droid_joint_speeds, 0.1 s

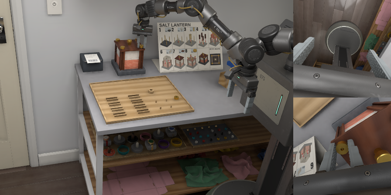R joints -39 140 -28 59 -20 67 46, 459 -737 175, 0 1 -100, 93 -37 0, 24. L joints 162 14 -122 117 -46 57 -165, 370 112 307, 0 0 -100, 0 -100 0, 110. Torso joints 568. Base. Camera 1111 1042 982, -32 -79 -52, -94 33 8

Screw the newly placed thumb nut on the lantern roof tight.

[-0.03, -0.11, 0.44, -0.12, -0.94, -0.12, 1.51, 0.88, 0.01, 0.01, 0.01, 0.01, 0.00, 0.00, 0.01, 0.00, 0.000, 0.000, 0.000, 0.00]
